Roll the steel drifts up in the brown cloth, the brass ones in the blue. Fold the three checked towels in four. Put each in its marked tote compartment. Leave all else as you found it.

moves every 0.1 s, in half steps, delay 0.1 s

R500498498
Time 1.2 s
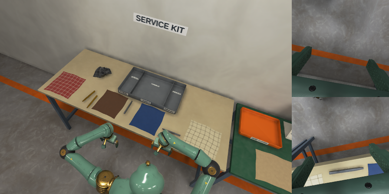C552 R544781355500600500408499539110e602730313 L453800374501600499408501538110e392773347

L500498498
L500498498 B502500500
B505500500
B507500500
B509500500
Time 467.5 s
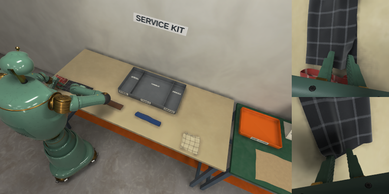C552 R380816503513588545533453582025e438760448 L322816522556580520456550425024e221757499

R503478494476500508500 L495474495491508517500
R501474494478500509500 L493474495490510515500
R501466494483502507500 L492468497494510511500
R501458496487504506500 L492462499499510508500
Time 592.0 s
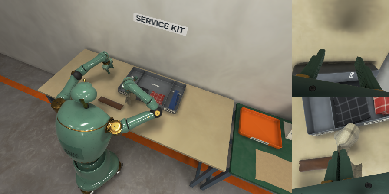C552 R485767476500589545592517465003e536757419 L435787555519596522542471586060e366767514

R496496562500502500500 L488494488488500488505
R494496576 L483496489486500486500
R494494574502504500500 L486494488486500484500
R497494572 L488492486486500484500
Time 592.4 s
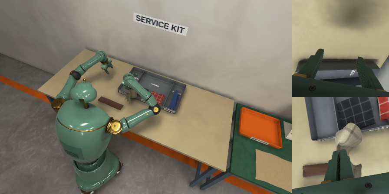C552 R484767487500590544592517464003e533757428 L433786553526595516540474588065e362768515

R496494574502502498500 L486492486486500486505
R494496574502502498500 L486494488484500485500
R494496574502504498500 L488494488486500486500
R497498572 L490494488488500486500
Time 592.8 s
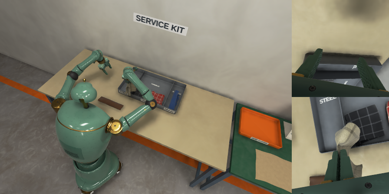C552 R483766503501590544591517463003e526758439 L430785550537593506537479591070e356771516

R499500569e464524547 L490496488490500486500
R501502569504500499500e462526547 L492500489492502487500
R501504569 L492500489494502487500
R501502569504500499500 L491500491492500487500
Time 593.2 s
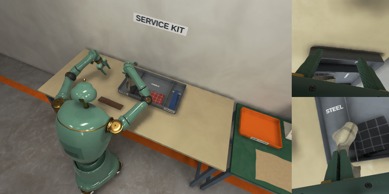C552 R483766518502589545591517462003e518761450 L428784548547588499536482592070e351774516

R501500569506500499500 L492498489492500487500
R501500569 L492498489492502487500
R501502569504502499500 L491498491492502487500
R499502569504502499500 L491500491492502489500
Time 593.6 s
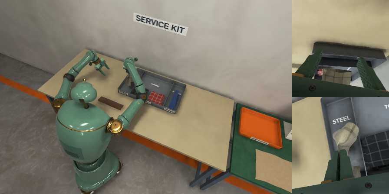C552 R484767534502589546591517462003e507763458 L426784546555583494534484593070e346779516

R500502565 L491498491494500489500
R504506551504500499500 L495498491495500493500
R507512535
R508514528504502499500
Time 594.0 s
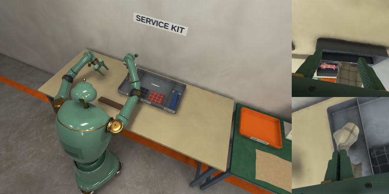C552 R484768547503588547591517462003e496762465 L424784545562578490534486593070e342782515

R506514525504502499500
R504514527 L498498500
R506514527
R506514525
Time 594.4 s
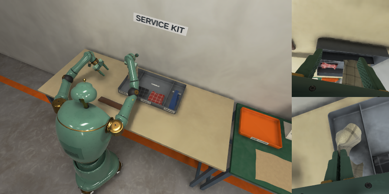C552 R486772554504588548591517461003e491761466 L424784545561578489534487593070e342782515

R508512526504500499500
R509514522
R511518518
R511520518500500500500
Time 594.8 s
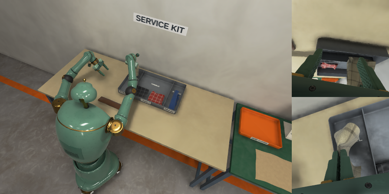C552 R488775559504587549591517462003e487760467 L424784545561578489534486593070e342782515

R512518514
R517512505502500502500
R527508496501500504500
R530506491501500506500
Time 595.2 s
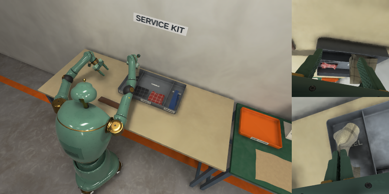C552 R490780562504587549591518462003e483759468 L424784545561578489534486593070e342782515

R528506490
R530506491499500504500
R530506491501500506500
R532512489500500510500
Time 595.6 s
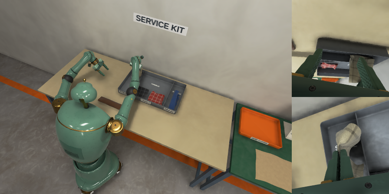C552 R497782561501587549590521462003e489761467 L424784545561578489534486593070e342782515

R535520485500500512500
R535520485502498514500
R537520486502498514500
R532518487502500514500
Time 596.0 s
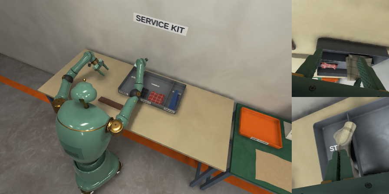C552 R505785558493586550588529463003e497766465 L424784545561578489534487593070e342782515

R526518488504500513500
R524516490505500509500
R526518490505500509500
R524516490504500511500
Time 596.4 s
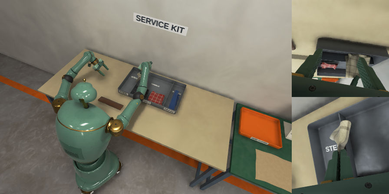C552 R511790556486584552585537464003e503771462 L424784545561578489534486593070e342782515

R522514489504500511500
R513508494
R505502497
hold
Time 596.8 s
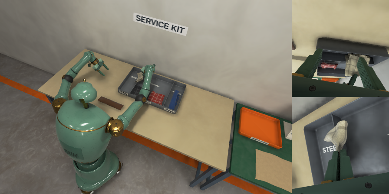C552 R516793554480581554583544465003e507775460 L425784545561578489534487593070e342782515

hold
hold
R498498500
hold
hold
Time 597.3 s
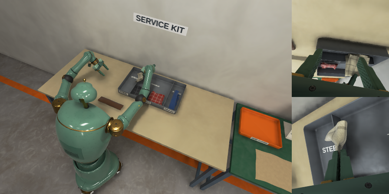C552 R516793554480582554583544465003e507775460 L424784545561578489534486593070e342782515

R511506496501500504500
R521514493503500509500
R526518492505500509500
R526516492505500509500
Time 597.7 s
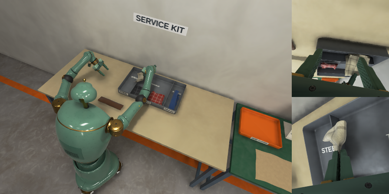C552 R518795554478580555581546465003e508776459 L424784545561578489534486593070e342782515

R526516492505500509500
R526516492503500509500
R524518490
R522516491502500502500
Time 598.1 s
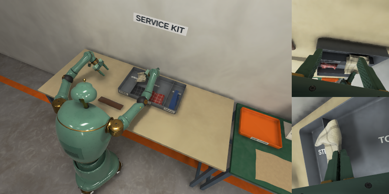C552 R524799552473577557578552467003e511778457 L424784545561578489534486593070e342782515

R524518492
R524518492
R524518492502500502500
R522518491
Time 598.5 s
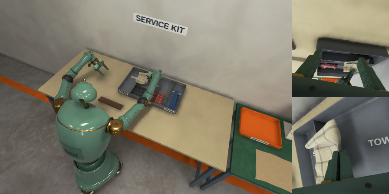C552 R529803550472577558578554467003e512779456 L424784545561578489534486593070e342782515

R524520490498500498500
R524522490497500493500
R522524489497500491500
R522526487497500491500
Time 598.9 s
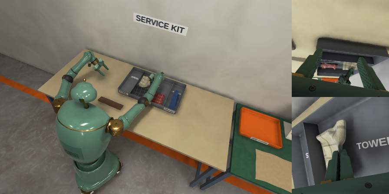C552 R534808548473577557579552467003e513779456 L424784545561578489534486593070e342782515

R520522491497500491500
R515516492497500491500
R513514494497502491500
R513516492497502493500
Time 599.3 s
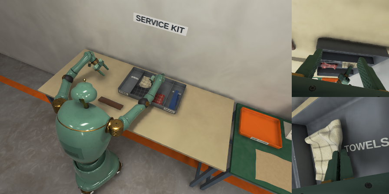C552 R538813547478580555582546466003e514781455 L424784545561578489534486593070e342782515

R511514494497500493500
R511512494497500493500
R507508497
R502502498498500498500
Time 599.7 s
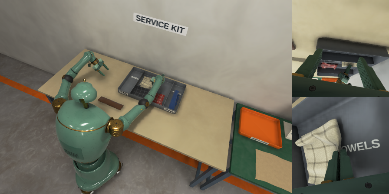C552 R541816545482582554584541464003e514782454 L424784545561578489534486593070e342782515

hold
hold
hold
R500498498500500500510
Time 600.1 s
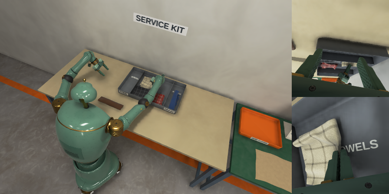C552 R541817545483583553584540464003e514781455 L424784545561578489534486593070e342782515

R500498498500500498519
R502496498
R503496496498500498504
R501484496497500493500
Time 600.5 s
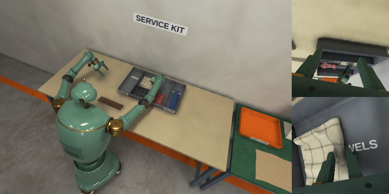C552 R542817545484583553585540464022e514782455 L424784545561578489534487593070e342782515

R501472494497500491504
R503466492496500489500
R501464492496500489512
R489458494496500489500e505486495
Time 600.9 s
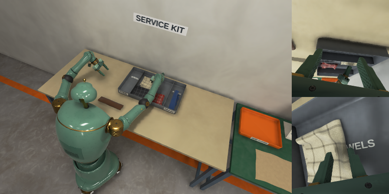C552 R542812544489585551587534463030e514780454 L424784545561578489534486593070e342782515

R477452494496500489513
R471448493496500489500
R471448493496498489512
R472448496496498489500
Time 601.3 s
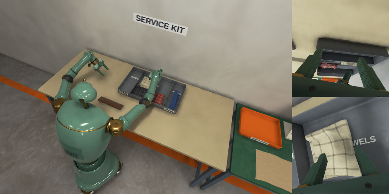C552 R538802543496588548589525462055e516778453 L424784545561578489534486593070e342782515

R470446495495500491513
R471446493495500491500
R473450494496500489500
R483468495
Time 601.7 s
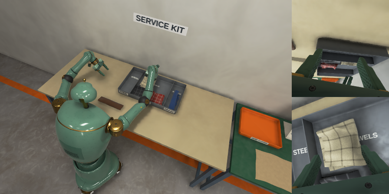C552 R532791542502589545591517462080e514773455 L424784545561578489534487593070e342782515

hold
hold
hold
R475498478498486500500 L499504480
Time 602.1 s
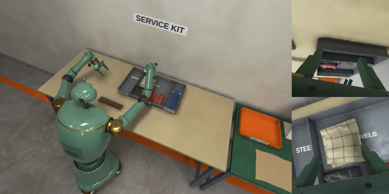C552 R530787542505590544591514461080e513772455 L424784545561578489534487593070e342782515

R452496456494470497500 L498510461500502500503
R446496445495464495500 L499512455500502502500
R444498445494464497503 L499512457498502502505
R442500444494464499500 L499514457
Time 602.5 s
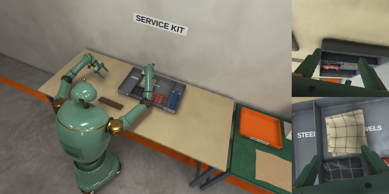C552 R522786535500590543597511477080e518777451 L424786538561579489534486593073e339784515

R442498444492464499500 L499512457498500502500
R444496445492464499500 L499510457497502504500
R444498445494464497500 L499512455497502504503
R444498445494464497500 L499512455
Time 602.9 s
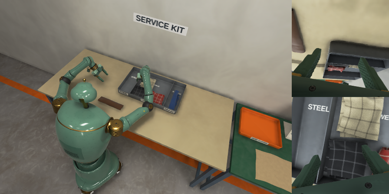C552 R510786523492592538600508503083e523779446 L424789529560579487535488593075e336786514

R444498443492464499500 L499512457500502502500
R444496443492464499500 L499510457498502502500e494512497
R444498445494462499500 L499512457497502504500
R443504449496464499500 L501516456
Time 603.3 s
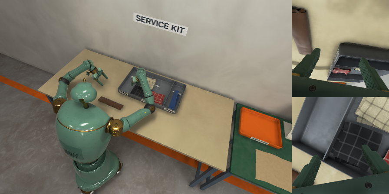C552 R498786511485594531596506528083e527779441 L424792520558580486536490593078e334788513

R441512450500464500500 L505518454498502502503
R441516450502464502500 L505518456
R441516450502464502500 L505518456496500501500
R441516450502464502500 L505518456
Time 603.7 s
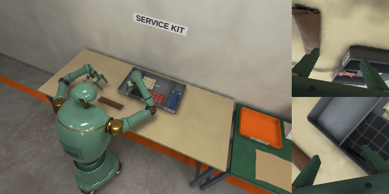C552 R485788501478594527585505553083e528781439 L425796510557581485537492593081e333790512

R441516452502464502500 L505518456498502502500
R441516452502464502500e500510498 L505520454498502502500
R441516450502464500500e500506498 L505520454498500502500
R443516451502466500500 L505518456498500502503
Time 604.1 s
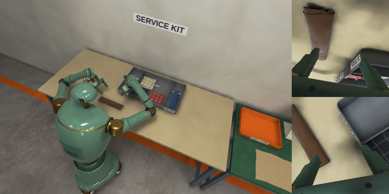C552 R473792491472593522568504573083e528785438 L426800501556581483537494593081e333792512

R441516450502466502500 L505518456498502502500
R443516451502464502500 L507520455498502502500
R448514455502468502500 L507518459498502502500
R466508470500480502500 L502508474
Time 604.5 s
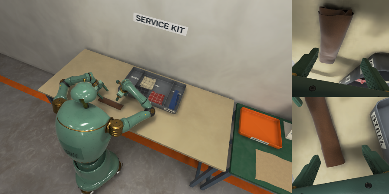C552 R460796481467593516547502588083e527788440 L427805491554582481538496592084e334794512

L500502490
hold
R500500500500500500500
hold
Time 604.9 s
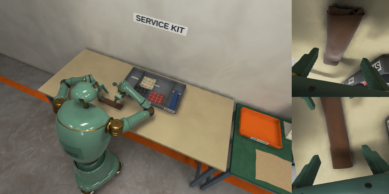C552 R456797477465593513539502592083e525789441 L427806488554582480538497592084e335795512

Le489480502
Le479454505
Le475442504
Le475438502
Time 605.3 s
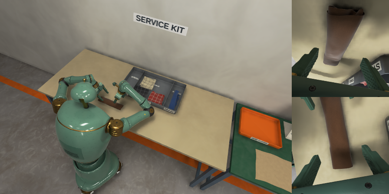C552 R456797477465593513539502592083e525789441 L427806488554582480538497592084e333790512

Le478438501
Le484438498
L498498500
hold
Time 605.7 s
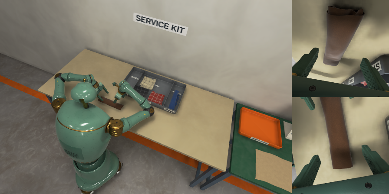C552 R456797477465593513539502592083e525789441 L428806488554582481538497592084e329777512

hold
hold
Re507488497
Re516468486
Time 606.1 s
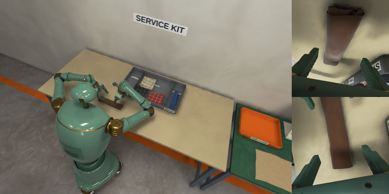C552 R456797477465593513539502592083e525789441 L427806488554582480538497592084e328776512

Re522454479
Re522448477
R500498498500500500500e520446477
Re513458482
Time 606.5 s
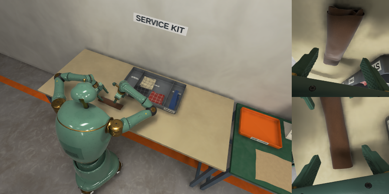C552 R456797477465593513539502592083e529780438 L427806488554582480538497592084e328776512

R502498498
hold
hold
hold
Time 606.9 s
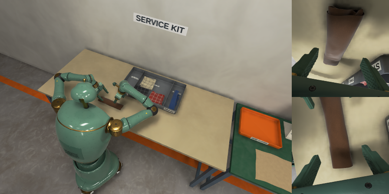C552 R456797477465593513538502592083e531775435 L427806488554582480538497592084e328776512

R496500499 L500502498500500500497
R489504502500502498500 L499514496498502502500
R481508503502504498497 L497528493496504501497
R477510504502504498500 L495536493496504501500
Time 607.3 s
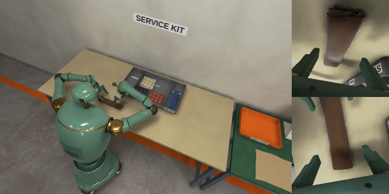C552 R455798478466593513539502592082e530775436 L427808488553582479539498592078e328777512

R477510502501504496500 L495536493498504502500
L497528495
R496500499 L498522498
L500518498
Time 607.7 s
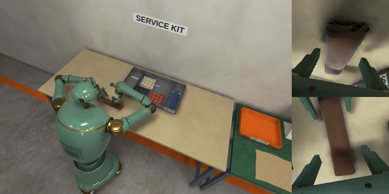C552 R451800478468594514541500591080e528775440 L427815487552582476541500591078e328782512

L500518498500500500497
L498518500
L498518500e496504497
L500510498
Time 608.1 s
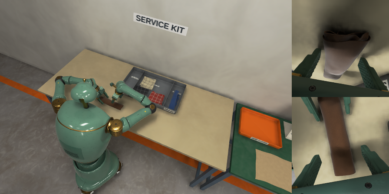C552 R451800478468593514541500591080e528775440 L427820487552582476541500591075e327784512

hold
hold
L500502500
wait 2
L500502498500500500488
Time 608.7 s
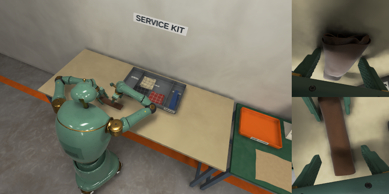C552 R451800478468593514541500591080e528775440 L427820487552582476542500591075e327784511

hold
L502502500
hold
hold
L502500500500498500487
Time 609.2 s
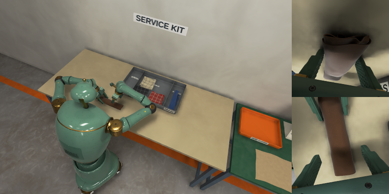C552 R451800478468593515541500591080e528775440 L426820487552582476542500591063e327784511

hold
hold
hold
L500500498
L500500498500500500491
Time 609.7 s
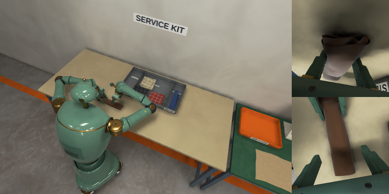C552 R451800478468593514541500591080e528775440 L427820487552582476541500591050e327784511

hold
hold
hold
L500500498500502500492
hold
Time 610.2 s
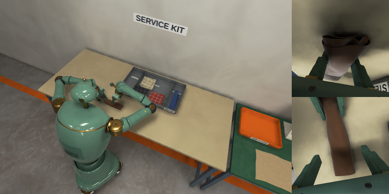C552 R451800478468593514541500591080e528775440 L427820487552582476541500591041e327784511

hold
hold
L500500500500500500490
L500500500500500500490
L500502500500500500490
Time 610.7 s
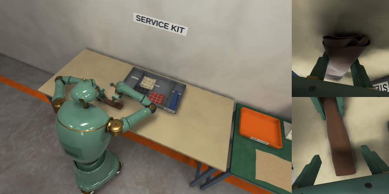C552 R451800478468593514541500591080e528775440 L427820487552582476542500591041e327784511

hold
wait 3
L500496498502498502500
L500492498501498504500
L502488498501500504500
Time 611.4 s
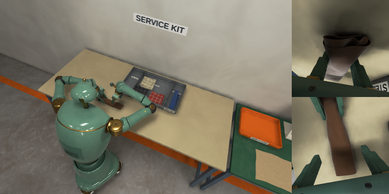C552 R451800478468593514541500591080e528775440 L427820487552582477541500591040e327784511

L502484498502500502500
L502484498502500502500
L500488500502500502490
L502488500502500502490
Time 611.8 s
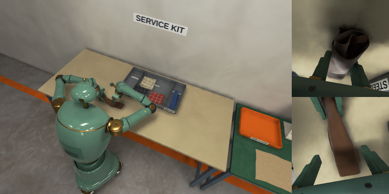C552 R451800478468593515541500591080e528775440 L427817486549584477541500591035e329781512

L502488498501500504490
L500488498501500504490
L500490498502500502490
L500492498502500502491
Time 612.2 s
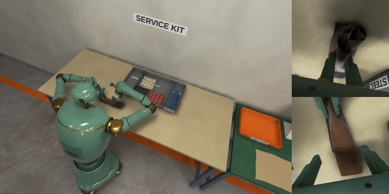C552 R451800478468593514541500591080e528775440 L427815487547585478541500591014e331778513

L500496498502500500493
L500498500500500500495
hold
hold
